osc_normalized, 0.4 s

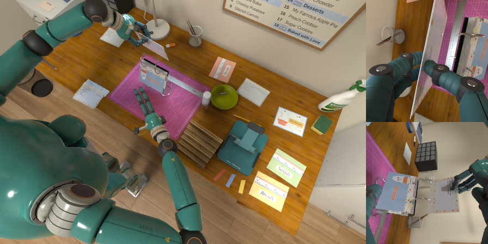R 396 -125 284, 44 88 -14, 17 8 98, 120, tips 0 -69 145, 12 68 146, -12 68 147. L 637 29 336, 52 -26 -82, -86 -12 -50, 0, tips 0 3 144, 12 -8 148, -12 -9 147. Base. Camera 218 -458 948, 28 20 -94, 55 -83 -1

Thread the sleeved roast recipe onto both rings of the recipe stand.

[0.000, 0.000, 0.000, 0.000, 0.000, 0.000, -0.90, 0.000, 0.000, 0.000, 0.000, 0.000, 0.000, 0.000, 0.000, 0.000, -0.058, -0.017, 0.009, -0.062, 0.185, 0.088, 1.00, 0.000, 0.000, 0.000, 0.000, 0.000, 0.000, 0.000, 0.000, 0.000, 0.000, 0.000, 0.000]
